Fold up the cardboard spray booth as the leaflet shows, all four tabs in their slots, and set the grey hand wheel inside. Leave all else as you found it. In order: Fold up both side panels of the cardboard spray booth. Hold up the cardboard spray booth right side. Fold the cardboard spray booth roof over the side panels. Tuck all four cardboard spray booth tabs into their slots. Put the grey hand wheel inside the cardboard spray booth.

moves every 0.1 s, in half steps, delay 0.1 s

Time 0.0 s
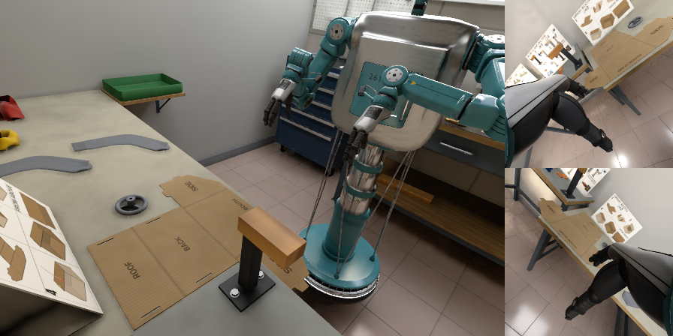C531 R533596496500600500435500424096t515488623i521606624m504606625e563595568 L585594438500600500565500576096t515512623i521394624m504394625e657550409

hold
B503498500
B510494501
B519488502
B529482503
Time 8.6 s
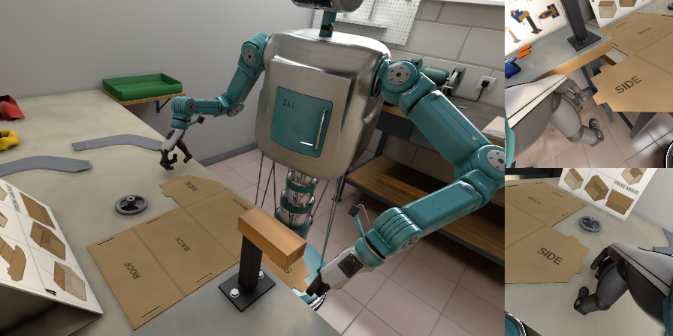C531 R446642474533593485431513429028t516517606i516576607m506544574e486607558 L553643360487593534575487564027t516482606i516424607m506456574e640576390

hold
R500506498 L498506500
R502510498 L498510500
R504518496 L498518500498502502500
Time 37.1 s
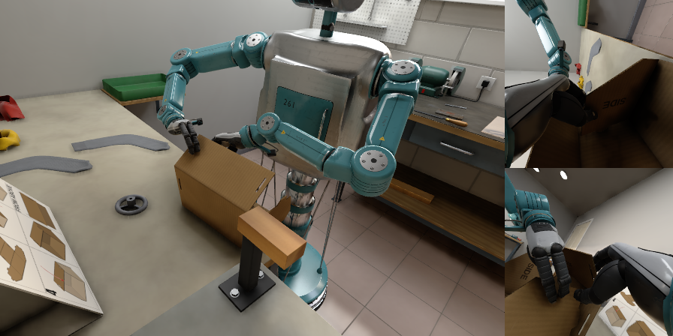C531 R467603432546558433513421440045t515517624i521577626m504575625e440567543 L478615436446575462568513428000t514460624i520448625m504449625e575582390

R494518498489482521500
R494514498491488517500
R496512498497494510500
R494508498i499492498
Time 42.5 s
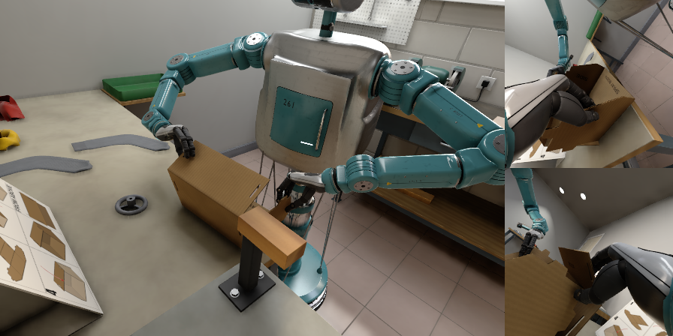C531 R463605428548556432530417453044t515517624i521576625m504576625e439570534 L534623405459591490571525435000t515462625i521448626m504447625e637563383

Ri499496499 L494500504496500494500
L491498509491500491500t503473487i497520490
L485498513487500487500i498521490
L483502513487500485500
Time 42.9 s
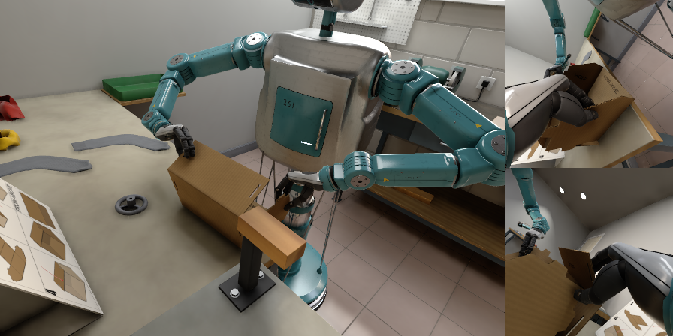C531 R463605428548556432530417453044t515517624i521576625m504576625e439570534 L533623406462592487572520434000t515460624i520448625m504448624e635564382

L485504511487500487500
R498504500i501496500 L492510505
R500502502 L498516500498500496500
R504500504 L502520498
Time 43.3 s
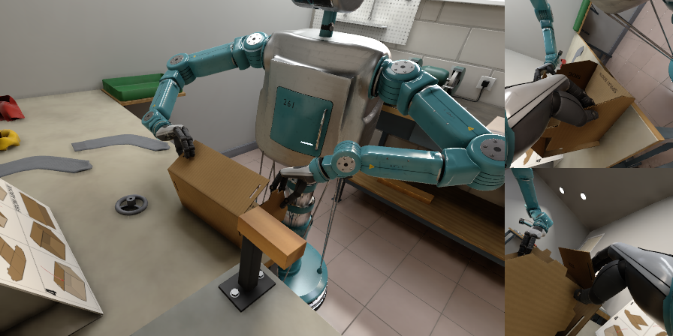C531 R463605428548556432530417453044t515517624i521576625m504576625e439570534 L531623408470593480573509433000t515460624i522449625m504448624e629566380

R506500506
R505502508 L500520498
R504502506 L500520498498500496500
R504502502 L498520500496500494500
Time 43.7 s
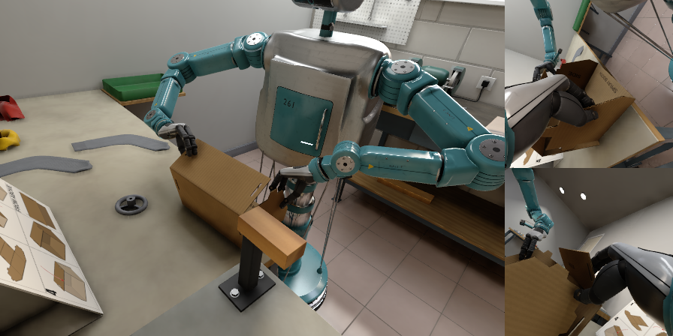C531 R464605430548556432530417453044t515517624i521575625m504576625e439569536 L531623408470593480573509433000t515460624i522449625m504448624e629566380

L496520500495500492500
R502502498i500499500 L496520500497500492500
L496520502497500492500
L496520502495500492500
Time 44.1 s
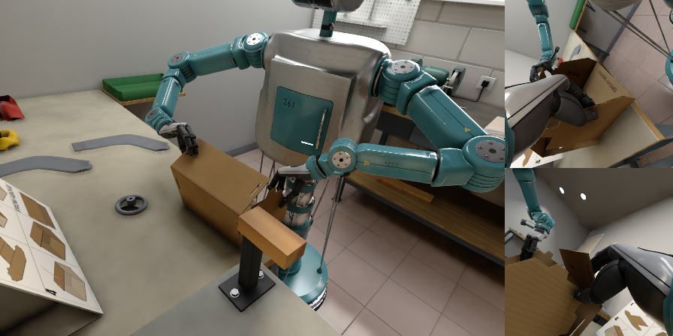C531 R465604431547556432530417452043t515517624i521574625m504576625e439569537 L530623409472593477574505433000t515461624i521449625m504448624e626567380

R500502498i501500500 L496520500495500492500
R502502500 L498520500
R504502502i501501500
R506502504 L502520496502500498500
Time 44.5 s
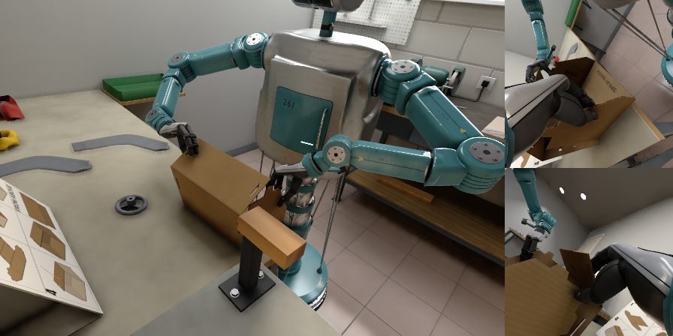C531 R465604431547556432530417452044t515517624i521575625m504576625e439569537 L529623410475593474574501433000t515461624i521449625m504448624e623568379

R506500506 L506520494504500500500
R508500505 L507520491
R508500505 L507520491504500500500
hold
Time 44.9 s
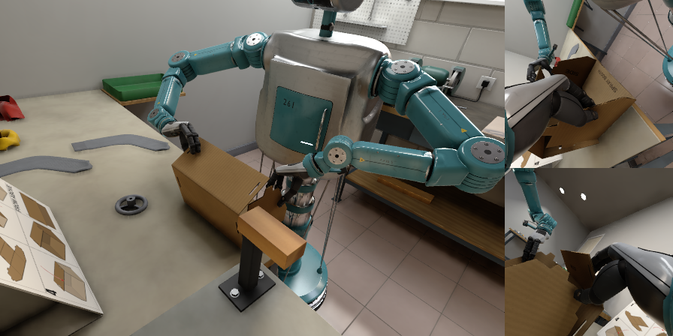C531 R467604433548556432529417452045t515517624i521576625m504576625e439569539 L529623410474593475574502432000t515461624i521449625m504448624e624567379

R504502500 L506520494502500500500
hold
hold
hold
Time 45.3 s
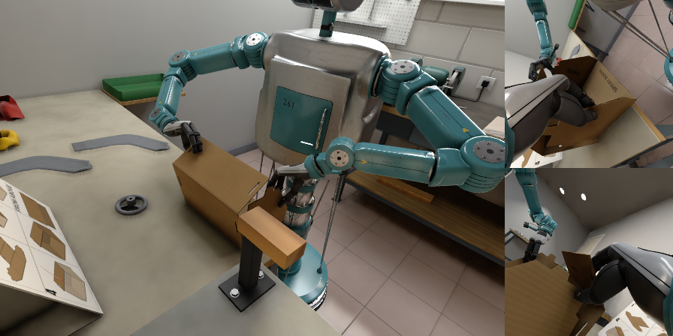C531 R467604434548556432529417452045t515517624i521576625m504576625e439568540 L530623409473593476573504432000t514461624i521449625m504448624e626567380

R500502498504502504500
R498500498509504507500 L506520494502500500500
R498498498513506513500 L508520493502500502500
R498496498515508517500 L510520493502498502500
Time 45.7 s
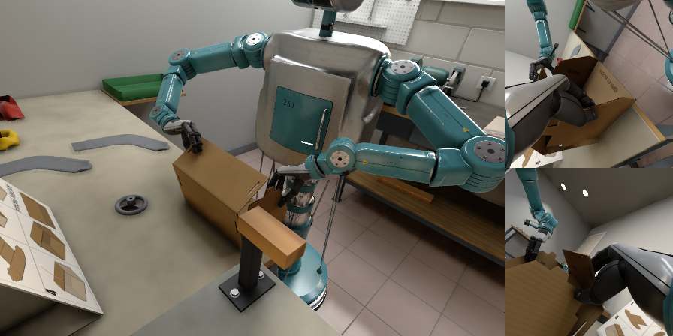C531 R467604434544560433531420449045t515517624i521576625m504576625e439567541 L530623409472593477573505432000t514461624i521449625m504448624e626567380

R498496500515508517500 L510520493502498502500
R502498504511506513500 L508520495504500500500
R506498506507504508500
R509498507 L502518500500500496500
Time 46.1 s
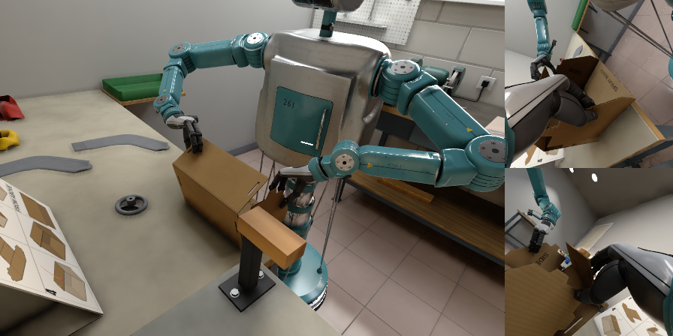C531 R467603435534570437536428440045t515517624i521577625m504576625e438562543 L531624408470593478573508433000t514461624i521449625m504448624e629567381

R506498506 L502518502498500496500
R504500502 L500518502498500494500
R502502500 L500518502498500494500
R502502500i500499501 L498518504496500494500
